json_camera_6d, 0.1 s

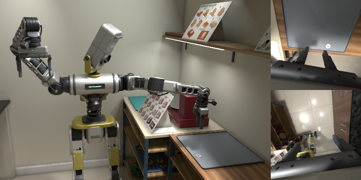R -438 -71 1064, -2 96 27, -97 5 -24, 110. L 382 210 1442, -2 96 28, 9 28 -96, 48. Base. Camera 749, 2 -96 -27
{"right": {"position": [-0.438, -0.071, 1.064], "rotation": [0.245, 0.269, -0.931, -0.969, 0.049, -0.241], "gripper": 0.110}, "left": {"position": [0.382, 0.210, 1.442], "rotation": [0.996, -0.005, 0.088, 0.086, 0.276, -0.957], "gripper": 0.048}, "base": [0.000, 0.000, 0.000]}

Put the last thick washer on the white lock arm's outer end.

{"right": {"position": [-0.438, -0.071, 1.064], "rotation": [0.245, 0.270, -0.931, -0.969, 0.049, -0.240], "gripper": 0.110}, "left": {"position": [0.374, 0.260, 1.410], "rotation": [1.000, 0.021, 0.009, 0.003, 0.272, -0.962], "gripper": 0.048}, "base": [0.000, 0.000, 0.000]}
